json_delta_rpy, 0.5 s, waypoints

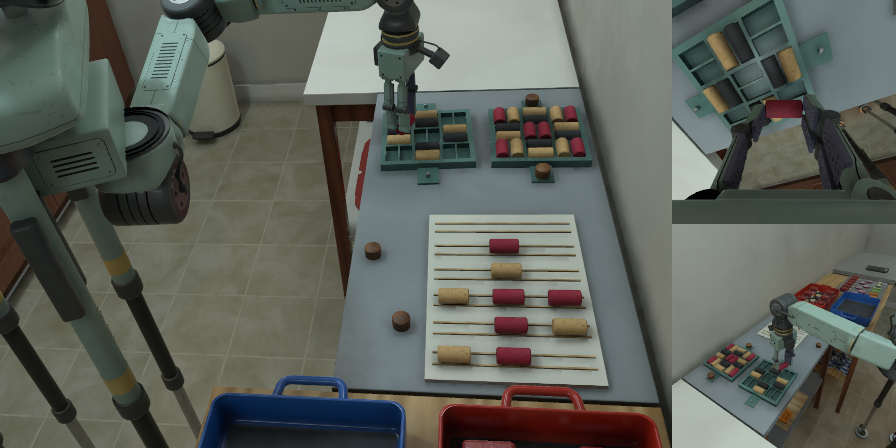R 692 156 96, 0 0 -100, -68 -73 0, 44. Base. Camera 372 -874 795, 12 74 -66, 96 -25 -11

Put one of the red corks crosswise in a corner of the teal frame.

{"arm": {"position": {"x": 5.7, "y": 90.6, "z": -12.0}, "rotation": {"roll": -0.1, "pitch": -0.1, "yaw": 20.4}, "grip": 0.33}, "base": {"forward": -0.1, "left": -0.1, "turn_left": 0.0}}
